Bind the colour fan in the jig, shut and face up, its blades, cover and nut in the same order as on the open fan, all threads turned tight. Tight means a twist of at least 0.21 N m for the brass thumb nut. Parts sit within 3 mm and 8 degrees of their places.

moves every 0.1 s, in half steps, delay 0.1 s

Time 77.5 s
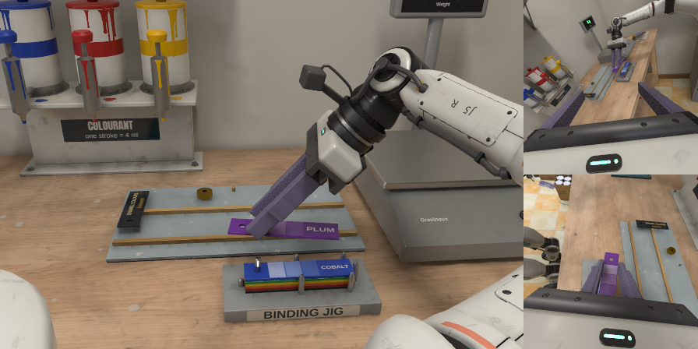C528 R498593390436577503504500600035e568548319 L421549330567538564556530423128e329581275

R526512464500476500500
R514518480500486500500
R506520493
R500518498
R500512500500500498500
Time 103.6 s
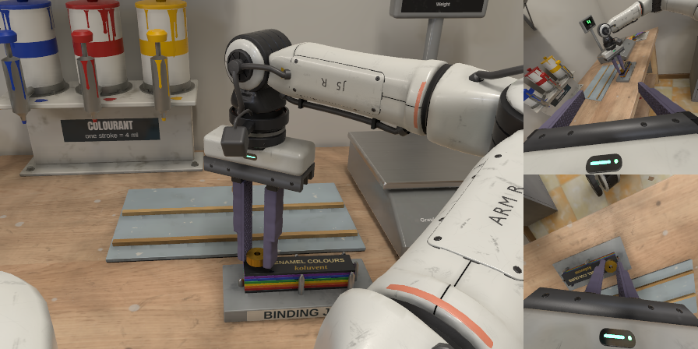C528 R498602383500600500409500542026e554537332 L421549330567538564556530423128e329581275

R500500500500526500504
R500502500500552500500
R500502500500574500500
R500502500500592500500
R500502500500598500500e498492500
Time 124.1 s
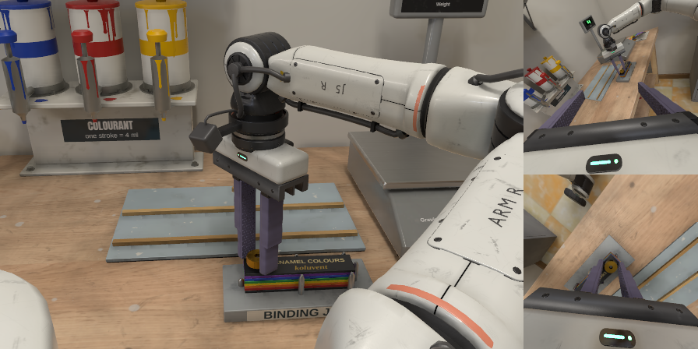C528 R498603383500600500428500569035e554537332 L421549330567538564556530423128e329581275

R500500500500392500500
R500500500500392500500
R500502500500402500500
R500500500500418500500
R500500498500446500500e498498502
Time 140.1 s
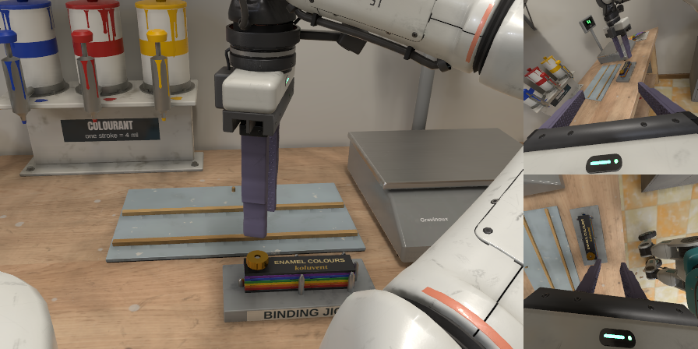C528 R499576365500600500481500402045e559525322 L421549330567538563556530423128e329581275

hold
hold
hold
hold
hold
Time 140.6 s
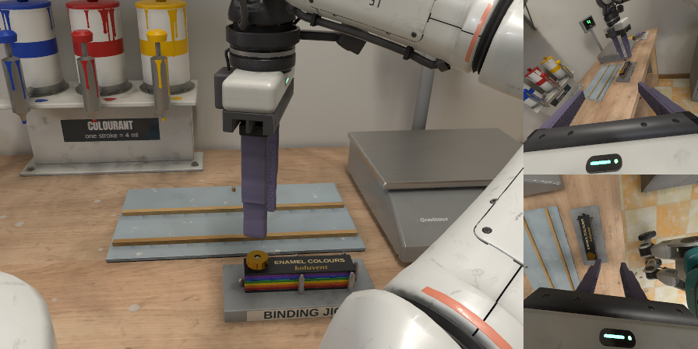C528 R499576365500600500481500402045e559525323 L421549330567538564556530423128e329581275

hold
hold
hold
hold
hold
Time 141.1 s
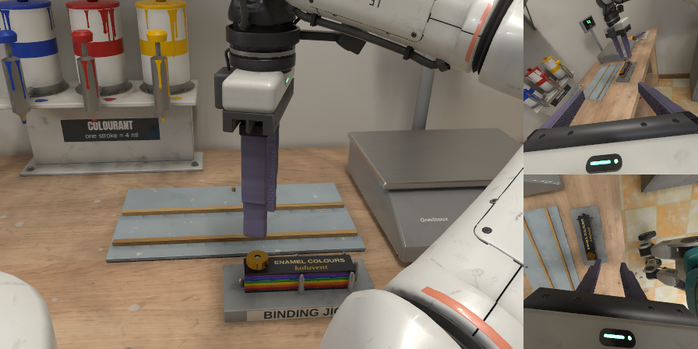C528 R499576365500600500481500402045e559525323 L421549330567538564556530423128e329581275

done
